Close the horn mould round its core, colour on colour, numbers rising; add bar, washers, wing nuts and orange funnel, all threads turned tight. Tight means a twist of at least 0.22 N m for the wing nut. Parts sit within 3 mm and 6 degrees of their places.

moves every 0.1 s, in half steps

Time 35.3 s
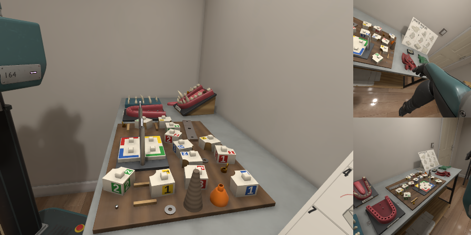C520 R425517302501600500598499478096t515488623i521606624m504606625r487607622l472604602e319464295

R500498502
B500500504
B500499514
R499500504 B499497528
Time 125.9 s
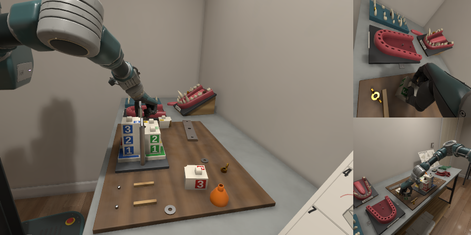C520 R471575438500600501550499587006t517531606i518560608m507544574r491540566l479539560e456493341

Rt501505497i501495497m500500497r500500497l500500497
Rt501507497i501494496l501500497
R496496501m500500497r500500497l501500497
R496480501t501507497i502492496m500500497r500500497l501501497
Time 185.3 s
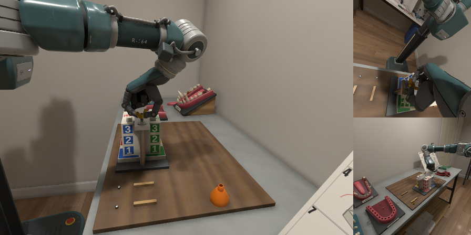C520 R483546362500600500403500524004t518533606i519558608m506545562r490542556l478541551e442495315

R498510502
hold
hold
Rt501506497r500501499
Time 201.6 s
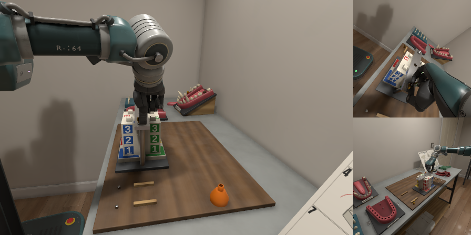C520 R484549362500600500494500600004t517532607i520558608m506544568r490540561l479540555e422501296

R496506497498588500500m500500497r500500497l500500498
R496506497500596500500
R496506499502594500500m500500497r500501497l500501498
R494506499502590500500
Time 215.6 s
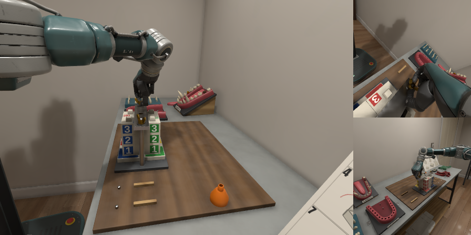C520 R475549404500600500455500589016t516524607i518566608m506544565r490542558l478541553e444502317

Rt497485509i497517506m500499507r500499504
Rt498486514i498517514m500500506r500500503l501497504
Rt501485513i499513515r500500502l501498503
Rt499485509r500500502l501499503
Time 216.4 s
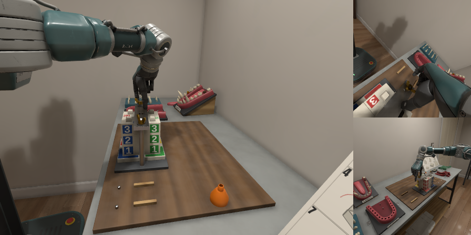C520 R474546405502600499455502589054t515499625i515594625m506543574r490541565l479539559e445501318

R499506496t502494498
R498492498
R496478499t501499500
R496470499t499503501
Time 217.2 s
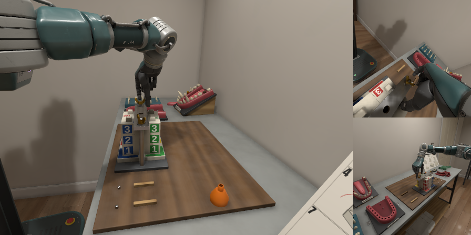C520 R478542400500600500455500589054t515499624i515594625m506543574r490540566l478539560e443501316

R518500487
R505498497498500498500
hold
hold
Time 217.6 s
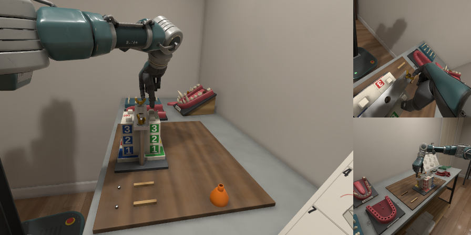C520 R481542398501600500455501590053t515500624i515594625m506543574r490540566l478539560e444501316

R508500487
R516500474
R513500470
R502500472e490496488
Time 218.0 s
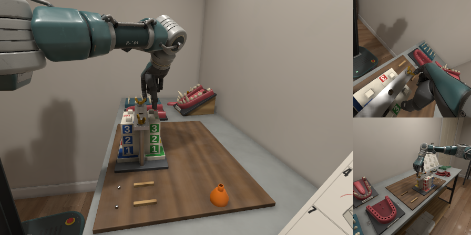C520 R484542394501600500455501590054t515500624i515596625m506543574r490540566l478539560e443501315

R490500472i501496500e485494481
R482498475i501494501
R474500484
R469500493i502495501
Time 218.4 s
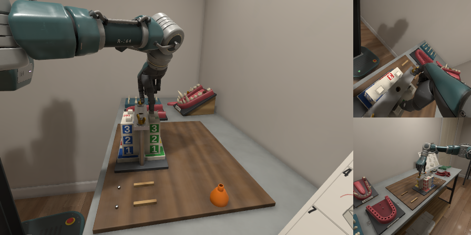C520 R481542388501600500456501590053t515500624i514594625m506543574r490540566l478539560e439500310

R467500505
R470500514
R476500523
R485500530i501503500
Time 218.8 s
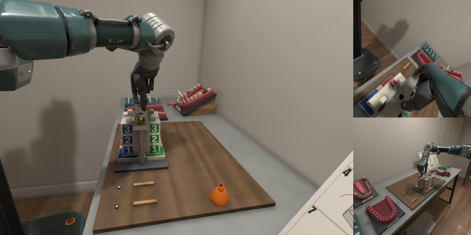C520 R476542389501600500456501590051t515500624i515589626m506543574r490540566l478539560e438500309

R497500532i501504500
R508500529i501506499
R517500523i500507499
R524500516i498507499
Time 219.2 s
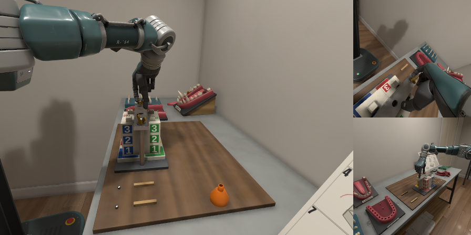C520 R477543396501600499455501589051t515500624i518590626m506543574r490540566l478539560e441501313

R529498506i498507499
R529498494
R523498483i497501500
R516498476i497498500
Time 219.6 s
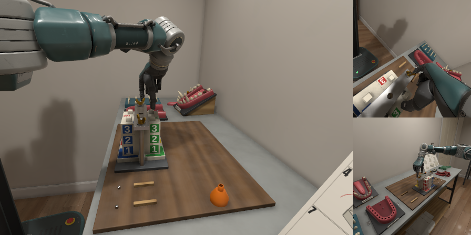C520 R482543395501600500455501589056t515500624i517600624m506543574r490540566l478539560e443501315

R506498473i496495501
R496498471i497492501e486496484
R486498474i499490502e483496479
R477498478i501489502e479498477
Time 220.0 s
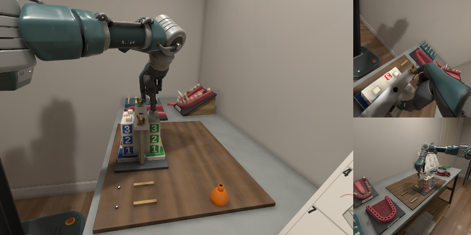C520 R482543390501600500455501589056t515500624i511599624m506543574r490540566l478539560e440501312

R470500487i503489502
R466500497
R470500512i504496501
R476500523i503500500
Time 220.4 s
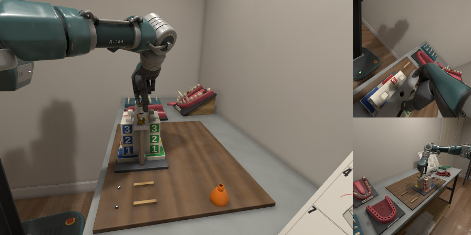C520 R477543389501600500456501590049t515500624i514586626m506543574r490540566l478539560e437501309

R486500528i503503500
R495500530i501506499
R506500529i501508499
R516500525i500509499
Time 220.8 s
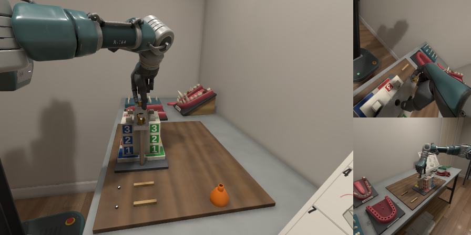C520 R476543394501600500455501589049t515500624i517586626m506543574r490540566l478539560e440501312

R524498518i499509499
R529498506i498508499
R529498494
R524498486i497502500
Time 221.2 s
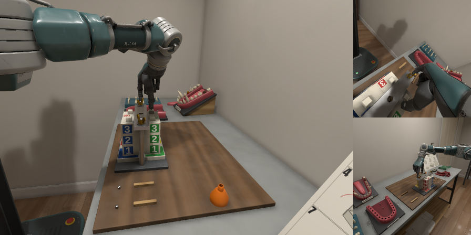C520 R481543396500600500455501589055t515500624i518598625m506543574r490540566l478539560e443501315

R517498478i497498500
R508498471i496495501e490492488
R497498469i497493501e487496482
R488498472i498491502e483502479
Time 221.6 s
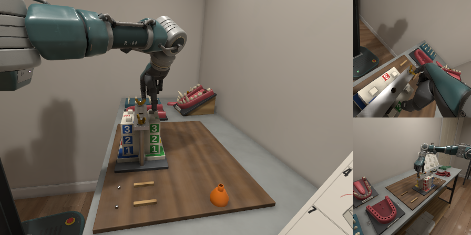C520 R483543392501600500455501589057t515500624i514601624m506543574r490540566l478539560e441500313

R479500479i500489502e481498479
R474500484i503488502e485502481
R475500490i504490501e491502491
Ri504495501
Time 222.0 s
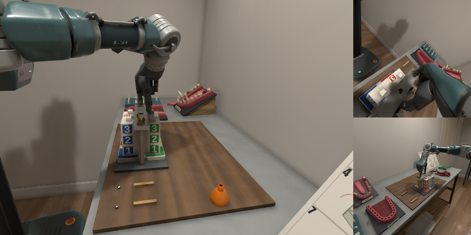C520 R480543388501600500456501590051t515500624i512590625m506543574r490540566l478539560e438501309

hold
Ri502502500
Ri501503500
Ri500505500
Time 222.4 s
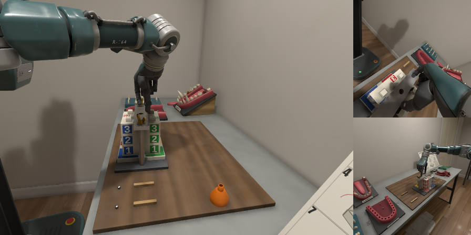C520 R479543388501600500456501590050t515500624i516587626m506543574r490540566l478539560e438500309

R489500504i500506499
R478500509i500506499
R475500516i500507499
R480498525i499507499
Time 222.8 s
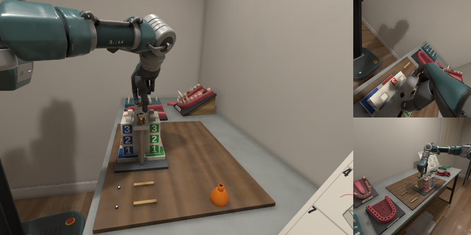C520 R476543389501600500456501590051t515500624i516590626m506543574r490540566l478539560e438501309

R490498529i499507499
R497498530i499507499
R508498528
R519500523i499506499
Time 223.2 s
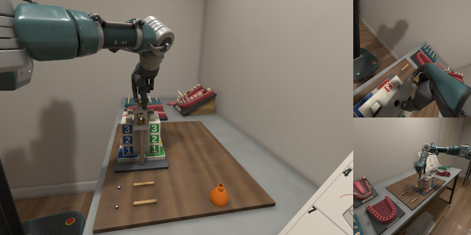C520 R476543395501600500455501589053t515500624i516594626m506543574r490540566l478539560e440501312

R526500514
R528498502
R526498490i499500499
R521498481i498498500
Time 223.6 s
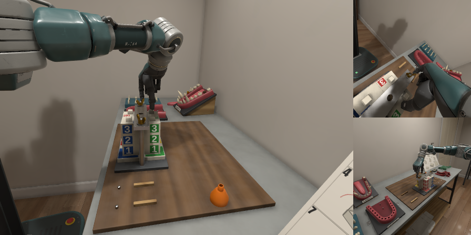C520 R482543396501600500455501589056t515500624i516600624m506543574r490540566l478539560e443501315

R512498475i498495500
R502498472i498493501
R492500472i500492501
R482500475i501492502
